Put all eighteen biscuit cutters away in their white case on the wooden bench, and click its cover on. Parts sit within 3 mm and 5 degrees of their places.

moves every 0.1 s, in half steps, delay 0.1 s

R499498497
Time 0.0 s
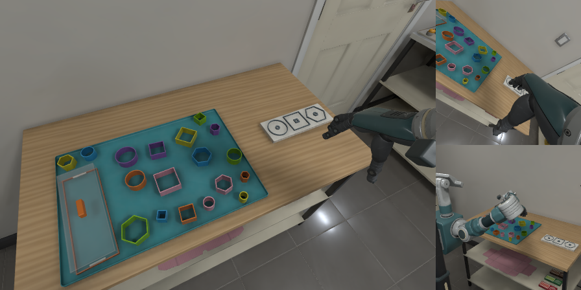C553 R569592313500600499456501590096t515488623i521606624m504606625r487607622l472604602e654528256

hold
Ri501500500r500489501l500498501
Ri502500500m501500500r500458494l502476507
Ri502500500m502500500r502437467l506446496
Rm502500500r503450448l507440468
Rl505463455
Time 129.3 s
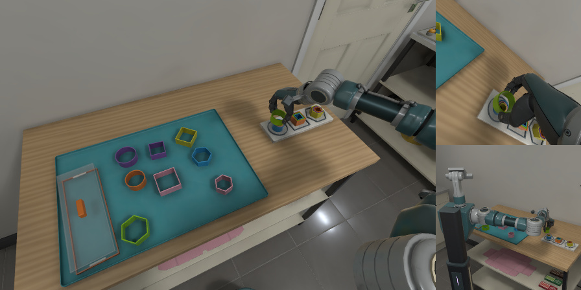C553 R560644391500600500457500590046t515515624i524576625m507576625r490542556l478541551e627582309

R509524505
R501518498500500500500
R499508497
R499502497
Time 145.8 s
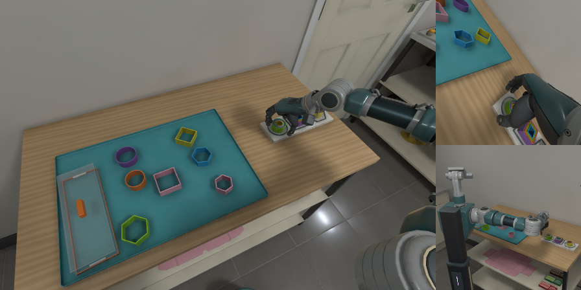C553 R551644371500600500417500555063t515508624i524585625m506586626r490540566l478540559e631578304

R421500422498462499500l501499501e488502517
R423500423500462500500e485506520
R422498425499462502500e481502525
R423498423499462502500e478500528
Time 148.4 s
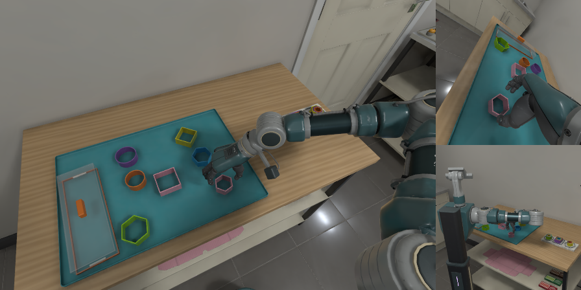C553 R509652330500600500401500486063t515508624i524585625m506586626r490540566l479539560e610578325

R501544498
R501538496
R499520496
R499504497
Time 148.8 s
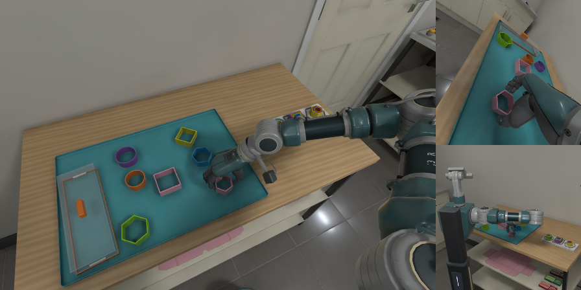C553 R509660331500600499401500485063t515508624i524585625m506586626r490540566l479539560e607579327

hold
hold
Rt500503500i500497500m500497500
Rt500505500i500495500m500495500
Ri500495500m500495500
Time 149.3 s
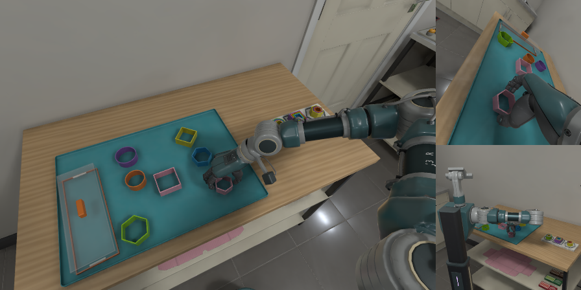C553 R509660331500600500401500485056t515511624i524581625m506582626r490540566l479539560e607579327

Rt500504500i500495500m500495500
Rt500504500i500495500m500495500
Rt500504500i500495500m500494500
Rt500499500i500501500m500498500
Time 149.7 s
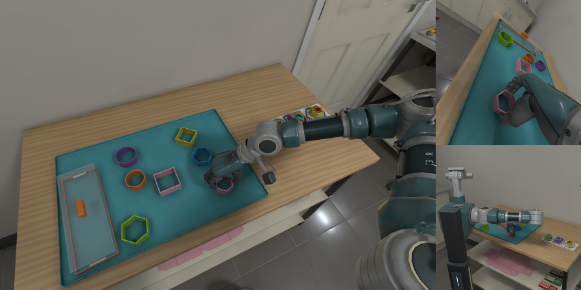C553 R509660331500600500401500485050t515513625i524577625m506577626r490540566l479539560e607579327

Rt500504500i500499500m500499499l500500499
Rt501510499i499497500m500497499r500500497l500500498
Rt501513498i499494499m500495498l501500497
R501496496r500500497
R501484496t500512499i500493499m500493499r500500497l501501497
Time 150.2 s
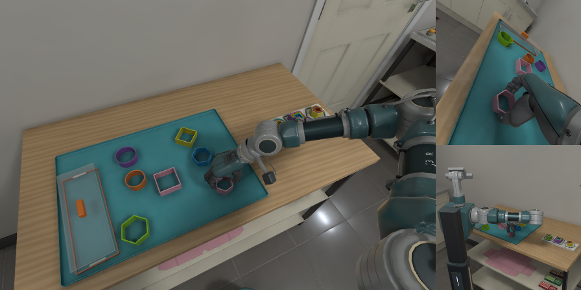C553 R509660331500600500401500485048t515515624i523577625m506577625r490540563l479539557e608579327

R503466499t500512499r500500497
R511450506500504500500r500500497l500500498
R524440517501510498500r500500497l500500498
R545438535501518498500
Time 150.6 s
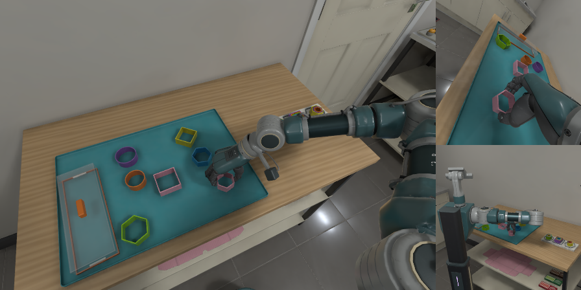C553 R512651333500600500401500489048t515514624i524577625m506577626r490540560l479539554e612578323

R563444551500524500500r500501498l500501498e558500448
R576460562500528500500e557506444
R579474565500530500500e550506447
R581486566500532500500r499501499l500501499e542506451
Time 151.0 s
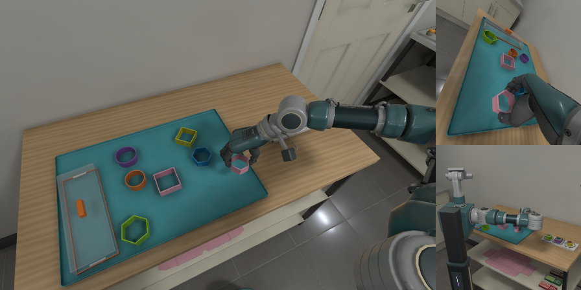C553 R525642344500600500400500505048t515514624i524577625m506577626r490541558l479540552e624578312

R582494568500532500500e536508455
R584500569500532500500
R582500568500532500500r500501499l500501499
R582500568501532498500
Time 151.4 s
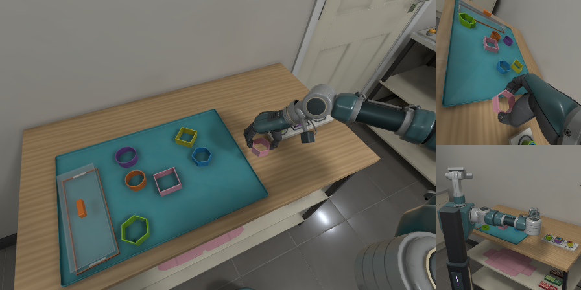C553 R544641361499600500405499531048t515514624i524577625m506577626r490541557l478542551e631579304

R582498568501532498500
R582498568501532498500e510508484
R582500568500532500500
R582500568500532500500
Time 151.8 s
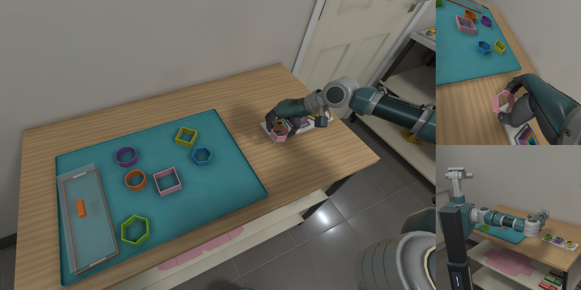C553 R560641374500600499413500550048t515514624i524577625m506577626r490542556l478542551e633580301

R582498568501532498500
R580498568503532499500
R580498568503532499500
R580498568501532498500
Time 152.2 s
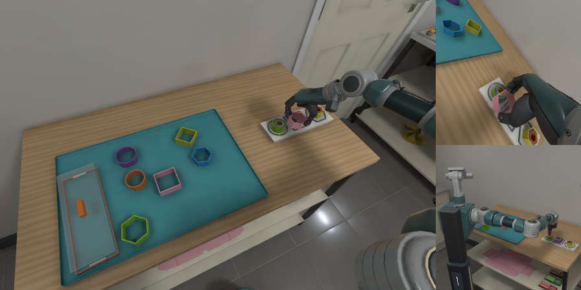C553 R577641389500600500428500569048t515514624i524577625m506577626r490542556l478542551e632579302

R580498568500532500500e483506524
R582500568500532500500
R578500567501532498500
R565508556503526499500
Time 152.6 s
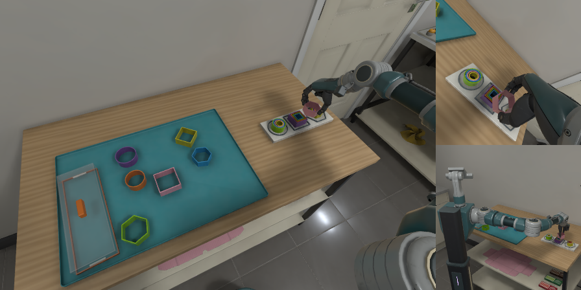C553 R597641406499600499448501585048t515514624i524577625m506577626r490542556l478542551e628580307

R548518540503520499500
R528524522501512498500
R513524511501506498500
R504520501
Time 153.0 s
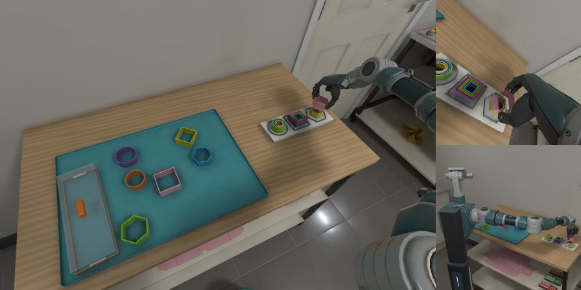C553 R604646413500600499457501590048t515514624i524577625m506577626r490542556l478542551e625580312

R499512497
hold
hold
hold
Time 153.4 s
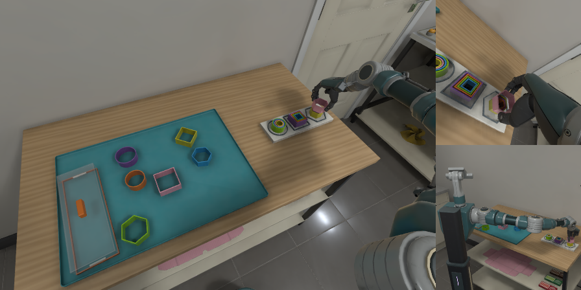C553 R604648413500600500457500590048t515514624i524577625m506577626r490542556l478542551e624580312

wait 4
R498498495
hold
R498498495
hold
hold
hold
R497498497500502500500
R499502497500504500500
R497506497500504500500
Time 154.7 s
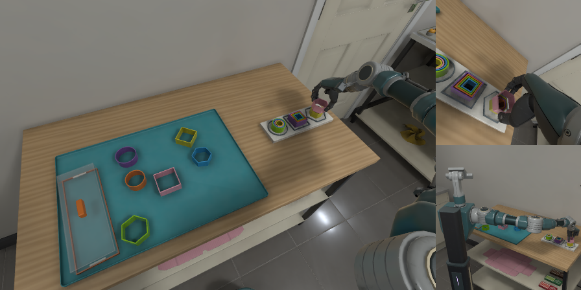C553 R604648413500600500458500591048t515514624i524577625m506577626r490542556l478542551e624579312

R499508497
R499508497
R499508496
R498508495
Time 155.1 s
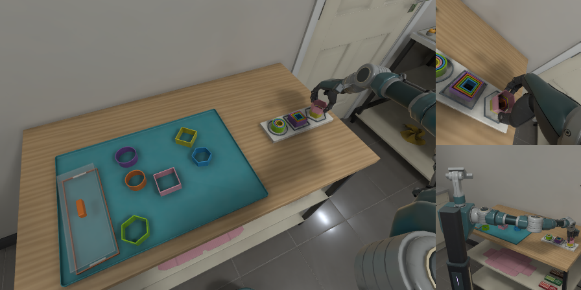C553 R604651413500600500459500591048t515514624i524577625m506577626r490542556l478542551e624580313

R498508495
R499508496
R498508495
R498508495
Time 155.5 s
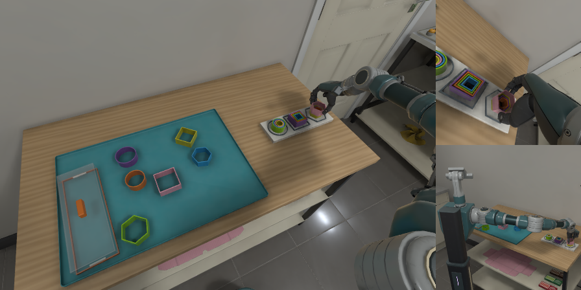C553 R604653413500600500459500591048t515514624i524577625m506577626r490542556l478542551e623580313

R498508495t502513498r500501499
R499508496
R499508496
R499508496
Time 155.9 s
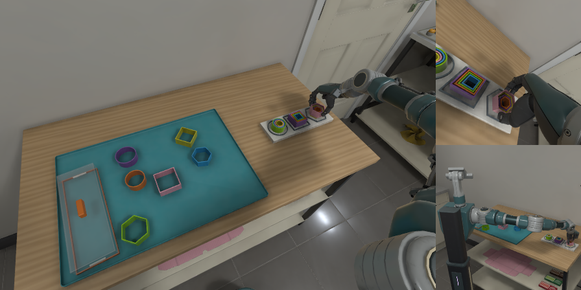C553 R604656413500600500459500591048t516514624i524577625m506577626r490543556l478542551e623580314

R497506497
R498504495
Rt500512498
hold
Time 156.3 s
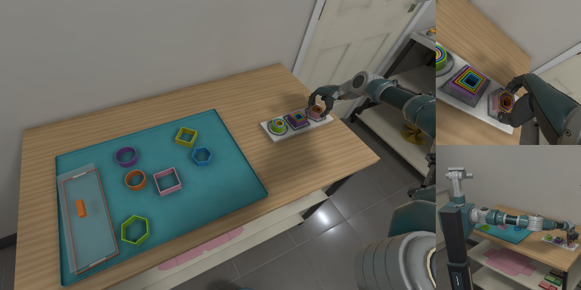C553 R604657413500600500459500591048t516514624i524577625m506577626r490543556l478542551e622580314

hold
Rt500506500i500497500m500497499
R499500496t501500500i500501500m500499500
Rt500499500m500501500
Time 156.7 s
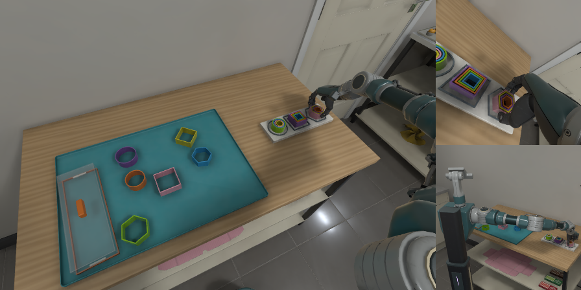C553 R604657413500600500459500591049t516513624i524577625m506577625r490543556l478542551e622580314

R498500495t500499500i500502500m500502500
Rt500498500i500502500m500503500
R498494495t500497500i500503500m500503500
R498478495t500493500i500508500m500509500r500499504l500498503
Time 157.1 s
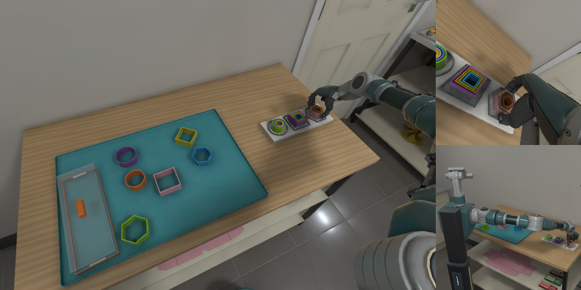C553 R604658413500600500459500591053t516511624i524579625m506580626r490543556l478542551e622580314

R496462494t499493500i500509500m500510500l500499503
R481450487500498500500m500507500r500498507l501498505
R462446476500494500500r500499504
R432456464500490500500r500500504l500500503
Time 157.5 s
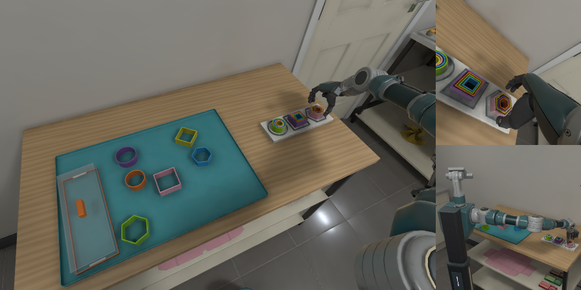C553 R601648411500600500457500591070t515504624i524589625m506589626r490541562l479540556e625579311

R410472454500488500500r500500502l500500503e514498484
R397486450500486500500r500500502l500500502e508500488
R395494447500484500500r500500502e500502500
R395498449500484500500r500500502l500500501
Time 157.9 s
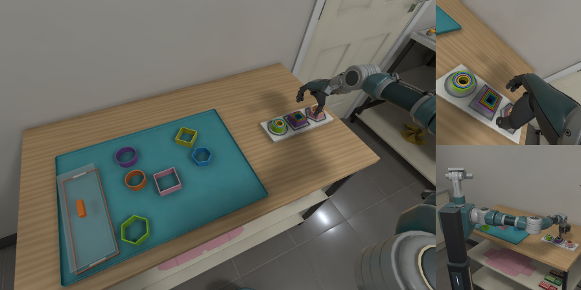C553 R581645401500600500449500586070t515504624i524589625m506589626r490541565l478540558e628578308

R395500449500486500500
R394500447497486501500l501499501
R395498447499486502500
R395498447500484500500
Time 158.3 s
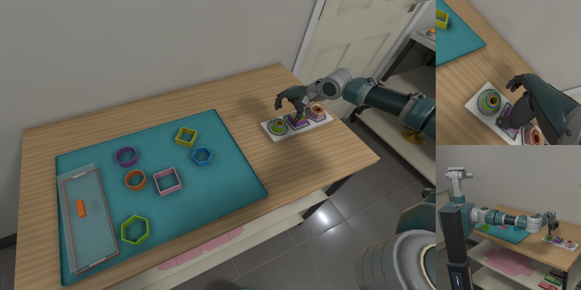C553 R558645390500600500440500580070t515504624i524589625m506589626r490541566l479539560e626577310

R395498447500484500500
R395498449500486500500
R397498450500486500500
R397498448499484502500
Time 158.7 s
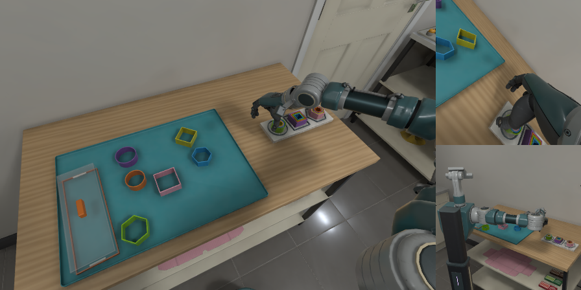C553 R537645380501600500432500573070t515504624i524589625m506589626r490541566l479539560e620577317

R395498447499484502500
R395500447500486500500
R395498447500486500500
R397498448500486500500
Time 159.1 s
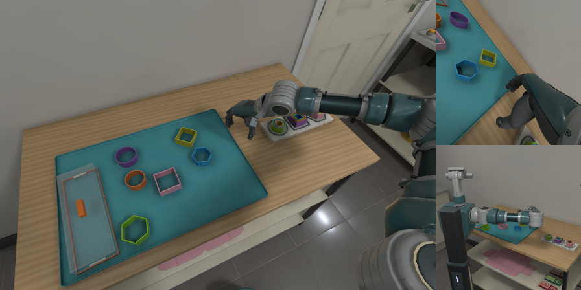C553 R514645369500600500424500565070t515504624i524589625m506589626r490541566l479539560e609577326

R397498448500486500500
R397498448502484501500
R397498448502484501500e421496539
R397498448500486500500e414492536
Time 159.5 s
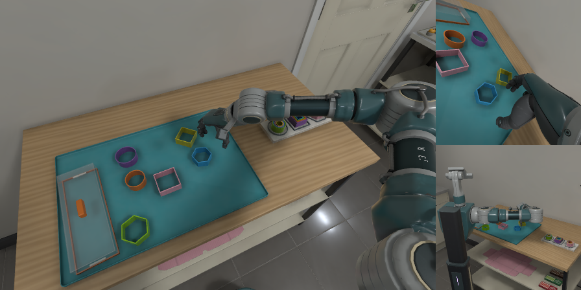C553 R493645359500600500417500556070t515504624i524589625m506589626r490541566l479539560e593578334

R395496447500486500500e411494531
R397498448500486500500e411502525
R397498448501486503500e409500519
R397500448501486503500
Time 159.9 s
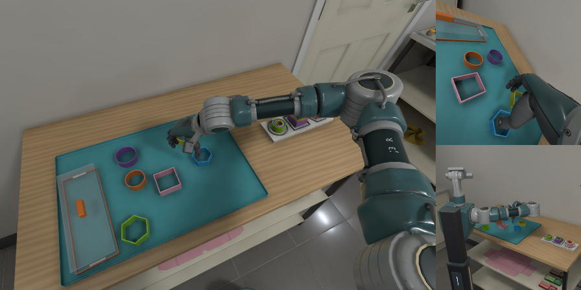C553 R473645349501600500413501549070t515504624i524589625m506589626r490541566l479539560e573577340

R397498448500484500500
R397498448500484500500
R401498449502486501500
R416506454502488501500
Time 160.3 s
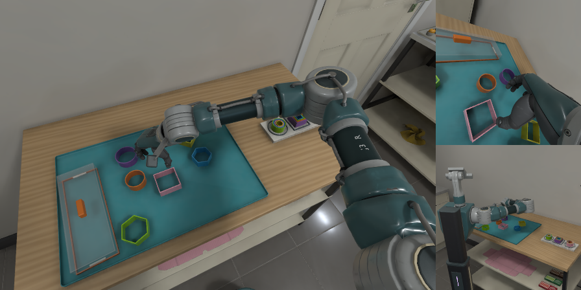C553 R449645338501600500407501537070t515504624i524589625m506589626r490541566l479539560e552579340

R436518465499492502500e434510490
R463526479499494502500e460510493
R482526490
R495522496
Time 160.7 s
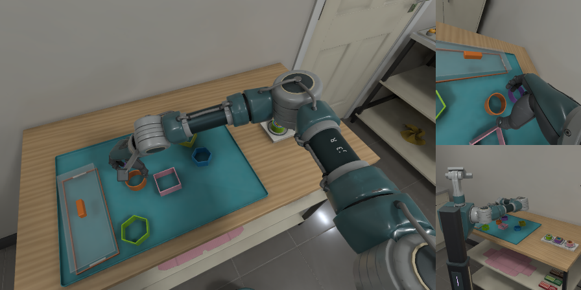C553 R440649333500600500406501533070t515504624i524589625m506589626r490541566l479539560e543581339

R497512497
R499506496
hold
hold
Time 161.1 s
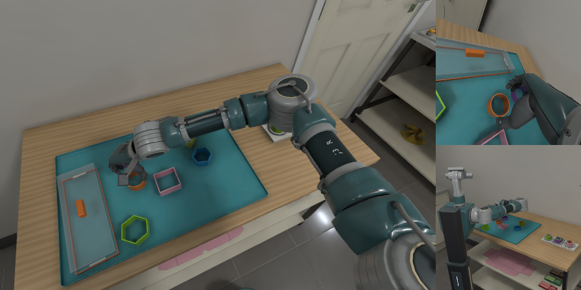C553 R439652333500600500406500533070t515504624i524589625m506589626r490541566l479539560e542582338

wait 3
R503500499
hold
hold
R501498498
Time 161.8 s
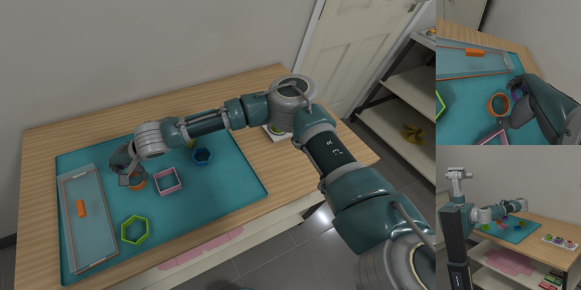C553 R440652333500600500406500533070t515504624i524589625m506589626r490541566l479539560e542582338

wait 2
R501504496
R501514496
R499532496
R499542497
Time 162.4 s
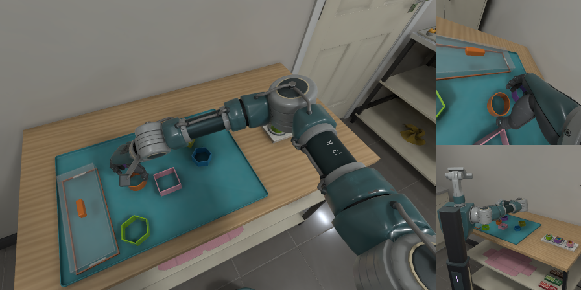C553 R440654333500600500406500533070t515504624i524589625m506589626r490541566l479539560e542584338

R501534498
R501518498
hold
hold
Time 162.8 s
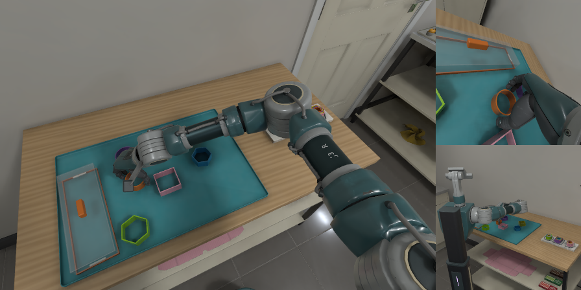C553 R439660333500600500406500533070t515504624i524589625m506589626r490541566l479539560e541587338

hold
Rt500506500i500495500m500495500
hold
Rt500506500i500495500m500495499
Rt500505500i500495500m500495499
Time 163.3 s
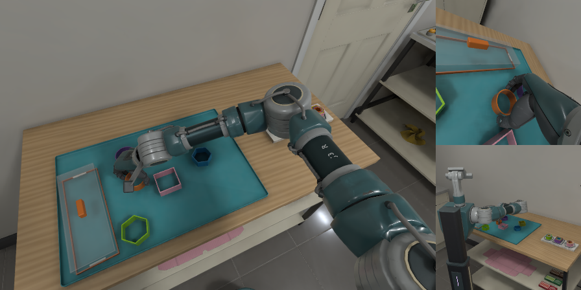C553 R439660333500600500406500533060t515509624i524584625m506585625r490541566l479539560e541586338

Rt500505500i500495500m500495500
Rt500500501i500495500m500495500
Rt500504500i499499500m500499500
Rt501509500i499498500m500499500r500500498l500501498
Rt501515499i499497500m500497500r500500497l500500497
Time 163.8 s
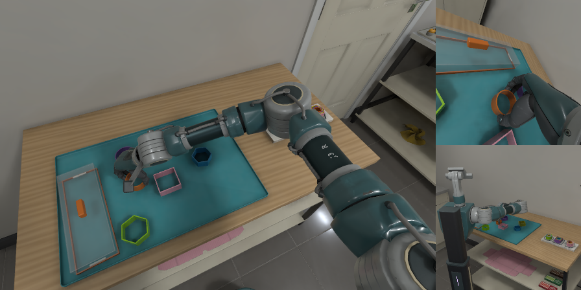C553 R439660333500600500406500533056t515510625i524581625m506582625r490541566l479539560e541586338

Rt501513499i500495500m500496499
R501490496i500493500m500493499r500500497l501500497
R501476496t500511499r500500497
R508458501i499493499r500500497l501501498e509472505
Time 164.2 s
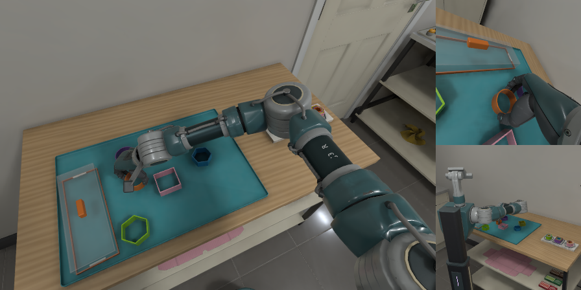C553 R440659333500600500406500533054t515513625i524581626m506582625r490541562l479539556e542586338

R521444507t500512499m500494499r500500497l500500498e523466508
R543436517
R567440527500502500500r500501497l500500498
R584452537
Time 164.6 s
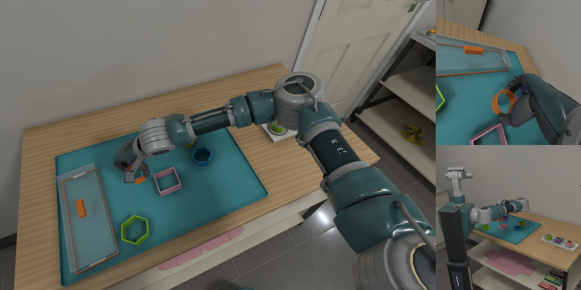C553 R446648336500600500406500533054t515512625i524581625m506582625r490540559l479539553e552579340

R591466542500502500500
R595480543499502497500r499501498l500501499
R598492542499502497500e594492492
R598498542500502500500e593494488
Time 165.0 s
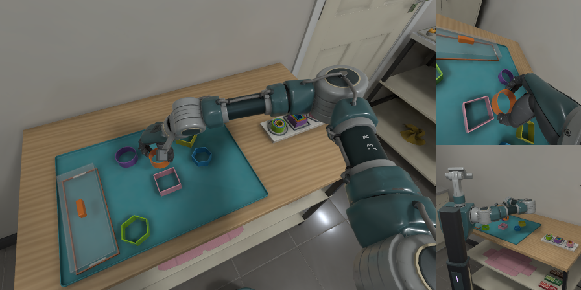C553 R465641346500600500406500535054t515512625i524581625m506582625r490542557l479540552e572577340

R597500544500504500500r500501499l500501499e591498482
R599500544e588502477
R599498544
R599500544501502498500
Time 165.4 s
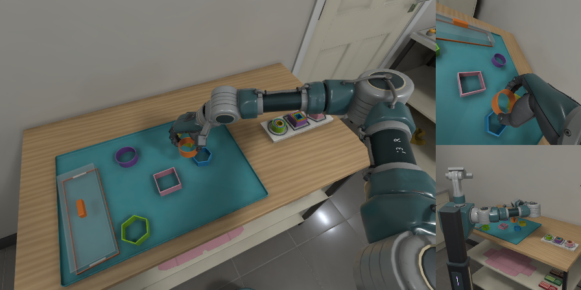C553 R486641355500600500407500537054t515512625i524581625m506582625r490543556l478542551e592576335

R597500544
R597500544500502500500
R599498544500502500500
R599498544500504500500
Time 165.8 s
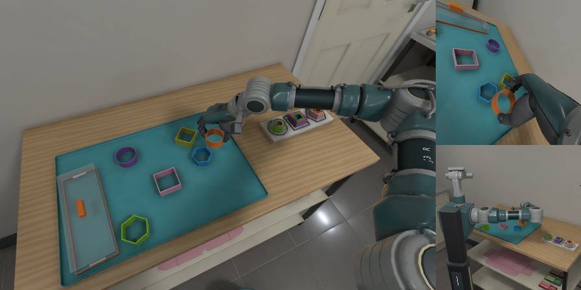C553 R507641366500600500407500538054t515512625i524581625m506582625r490543556l478542551e607577327

R599500544
R597500544500502500500
R597498544500502500500
R597498544501502498500
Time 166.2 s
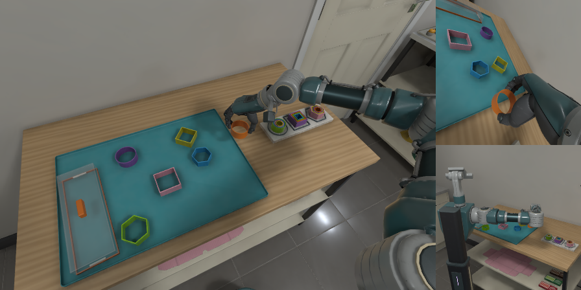C553 R530641377499600500408499540054t515512625i524581625m506582625r490543556l478542551e617577320

R599498544501502498500
R599498544500504500500
R597500544
R588504539
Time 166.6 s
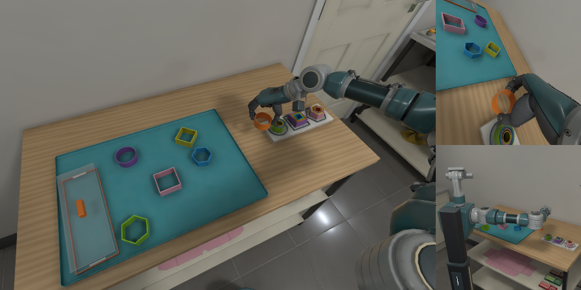C553 R551642387500600500409500542054t515512625i524581625m506582625r490543556l478542551e622577315

R570514530501502498500
R546522520
R524526510
R509522503
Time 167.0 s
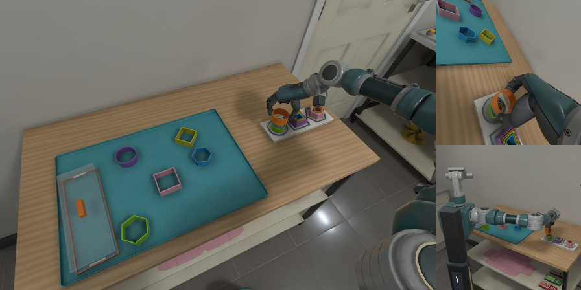C553 R562645392500600500410500543054t515512625i524581625m506582625r490543556l478542551e622577314

R503516499
R499508496
R499504496
hold
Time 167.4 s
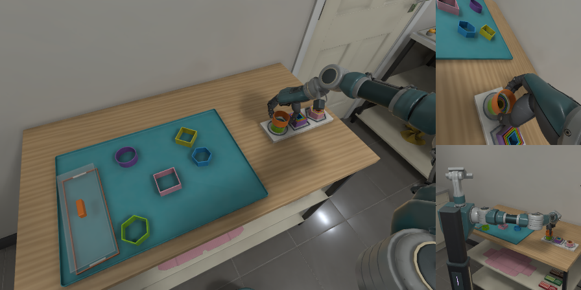C553 R562648393500600500410500543054t515512625i524581625m506582625r490543556l478542551e622577315

hold
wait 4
R499496496
Re499516502
hold
